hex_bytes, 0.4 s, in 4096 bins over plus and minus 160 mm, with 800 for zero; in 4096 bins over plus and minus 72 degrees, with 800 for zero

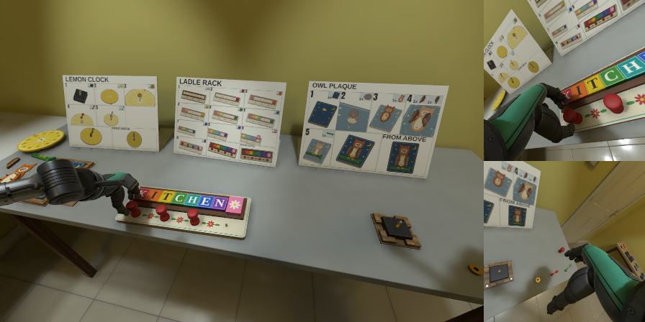R 474 224 183, 0 100 -1, 84 1 54, 96, tips 15 -12 123, 21 106 124, 4 106 125, -13 107 122, -28 104 102. L -327 437 356, -4 100 1, 7 1 -100, 39, tips 15 -20 124, 24 -74 125, 7 -74 125, -10 -41 65, -22 -39 59. Base. Head 11 32. Camera 494, -2 63 77, 100 3 0

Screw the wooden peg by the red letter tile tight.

8008008008008008000008008008008008008008008008008008008008008008007F48028067FC80D330AB47FE7FE8067FB88B802800884803800800800800800800800800800800800
